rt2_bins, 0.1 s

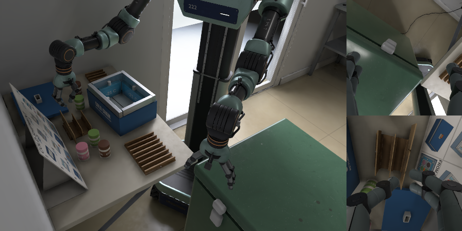R 544 -438 1028, 6 -8 -99, 96 -26 8, 15, tips 0 -17 145, 12 15 146, -12 16 146. L 655 238 1087, 0 0 -100, 0 -100 0, 126, tips 0 75 145, 12 -74 147, -12 -74 147. Base. Camera 1221 328 1806, -70 -28 -66, -43 90 7

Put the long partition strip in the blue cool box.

0 130 126 117 130 125 119 224 128 128 128 128 128 128 128 128 128 128 128 128 128 128 128 0 128 128 128 128 128 128 128 128 128 128 128 128
